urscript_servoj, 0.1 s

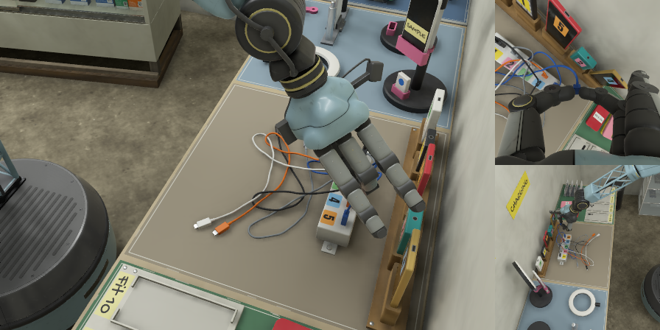R joints 13 52 13 76 -26 21 64, 1014 -84 162, 54 -5 -84, 53 -76 38, 5, tips 0 -16 158, 30 102 174, 0 12 161, -30 105 172. Torso joints 522. Camera 1022 -598 721, -23 64 -73, 94 33 -1
servoj([0.2267, 0.9070, 0.2347, 1.3313, -0.4497, 0.3705, 1.1147])
rq_move(246)
set_thumb([0.000, -0.016, 0.158])
set_index([0.030, 0.102, 0.174])
set_middle([0.000, 0.012, 0.161])
set_ring([-0.030, 0.105, 0.172])
set_torso([0.522])

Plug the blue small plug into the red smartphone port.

servoj([0.1788, 0.8927, 0.1859, 1.3503, -0.4012, 0.2504, 1.2369])
rq_move(255)
set_thumb([0.000, 0.000, 0.148])
set_index([0.030, 0.109, 0.170])
set_middle([0.000, -0.011, 0.146])
set_ring([-0.030, 0.108, 0.170])
